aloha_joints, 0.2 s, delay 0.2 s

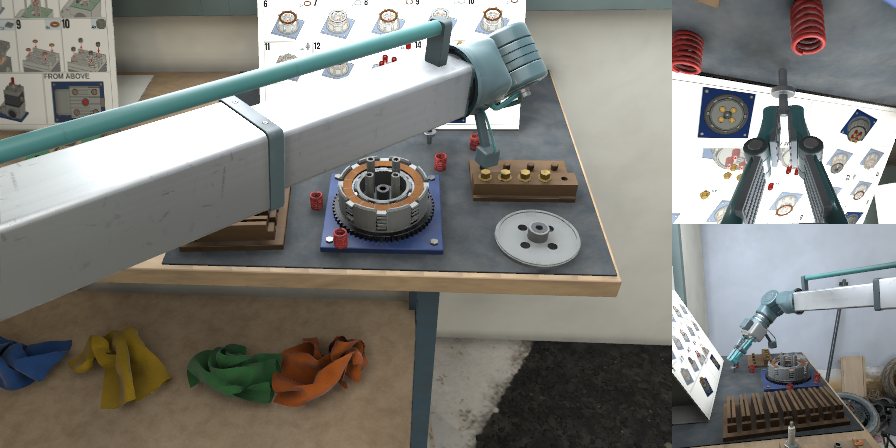R joints 46 83 227 229 45 -75 96, 824 -574 57, 61 35 -71, -49 87 0, 6. Torso joints 640. Base. Camera -12 -528 581, 74 10 -66, 9 -99 -5
[0.799, 1.452, 0.227, 0.229, 0.783, -1.306, 1.669, 0.06, 0.640, 0.000, 0.000, 0.000]

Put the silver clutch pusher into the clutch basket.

[0.811, 1.521, 0.184, 0.186, 0.741, -1.263, 1.822, 0.00, 0.640, 0.000, 0.000, 0.000]
